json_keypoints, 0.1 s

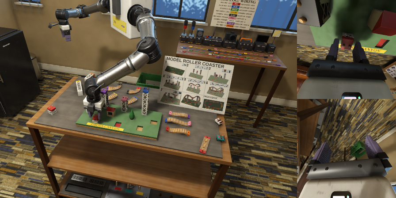R 385 -340 207, 0 0 -100, 0 -100 0, 94. L 495 505 75, -1 -1 -100, -71 71 0, 40. Base. Camera 754 1316 782, -48 -65 -58, -83 56 6
{"right": {"points": [385.0, -340.0, 327.4, 385.0, -283.1, 207.4, 385.1, -397.1, 207.4]}, "left": {"points": [495.7, 506.1, 194.8, 473.9, 526.1, 74.7, 516.3, 483.4, 75.0]}, "base": [0.0, 0.0, 0.000]}

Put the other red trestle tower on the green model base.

{"right": {"points": [385.1, -340.0, 327.4, 385.1, -283.0, 207.4, 385.2, -397.0, 207.4]}, "left": {"points": [509.0, 488.5, 223.1, 484.5, 514.8, 102.8, 535.3, 460.8, 103.5]}, "base": [-0.1, 0.1, 0.000]}
